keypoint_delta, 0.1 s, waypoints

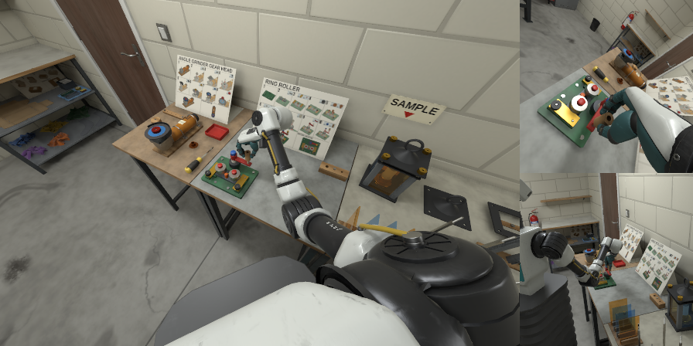R -50 554 528, -4 100 2, -95 -4 31, 17, tips 15 31 124, 24 63 125, 6 64 125, -10 43 56, -22 42 51. Base. Head -22 52. Camera 701, 0 79 61, 100 0 0

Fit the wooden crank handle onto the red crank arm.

R499512500487499505515500496t501516495i499494498m500490496r500499501l500500500 B500500500 E502500
